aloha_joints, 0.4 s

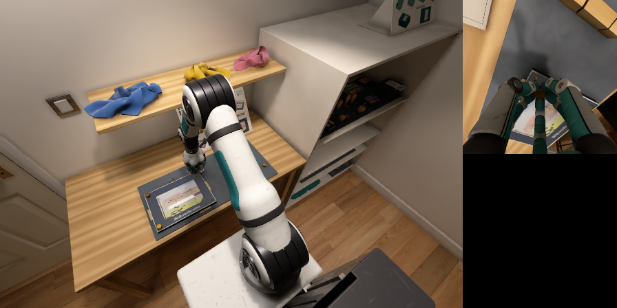R joints 2 47 99 0 34 -157, 605 -20 80, -1 0 -100, -90 43 1, 16, tips 0 -16 146, 15 -5 147, 10 13 146, -9 13 146, -15 -5 146. Torso joints 769. Base. Head -32 50. Camera 9 146 911, 54 -34 -77, -53 -85 0
[0.040, 0.826, 1.722, 0.007, 0.597, -2.739, 0.10, 0.000, -0.016, 0.146, 0.015, -0.005, 0.147, 0.010, 0.013, 0.146, -0.009, 0.013, 0.146, -0.015, -0.005, 0.146, 0.769, 0.000, 0.000, 0.000, -0.559, 0.874]

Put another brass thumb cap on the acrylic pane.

[0.031, 0.841, 1.689, 0.006, 0.615, -2.870, 0.01, 0.000, -0.008, 0.142, 0.003, -0.003, 0.140, 0.004, 0.005, 0.140, -0.003, 0.004, 0.140, -0.003, -0.001, 0.139, 0.769, 0.000, 0.000, 0.000, -0.557, 0.875]
